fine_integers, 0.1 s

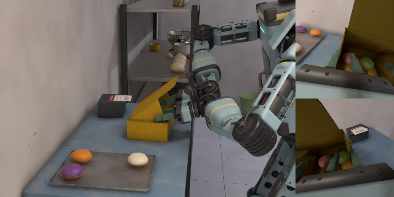R 495 31 97, 96 5 -27, 4 -100 -5, 34. L 484 194 96, 96 8 -25, 9 -100 2, 34. Base. Camera 275 1469 589, 18 -93 -31, -98 -19 0
49519,3147,9697,-24479,-15,-18595,3394,48352,19357,9571,-24559,-1292,-18968,3448,0,0,0

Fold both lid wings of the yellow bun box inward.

49105,2658,10697,-24476,-10,-18590,3386,47864,19771,10572,-24575,-1294,-18963,3442,12,-12,0
